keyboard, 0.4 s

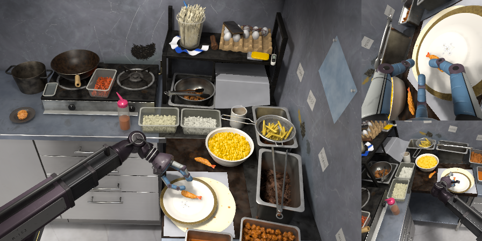R 47 1038 832, 80 44 -40, -40 90 20, 35, tips 0 -26 147, 22 13 147, -22 13 146. Camera 1104, 2 66 75, 100 -3 0

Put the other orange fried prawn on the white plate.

> d8 f3 w93 e2 j1
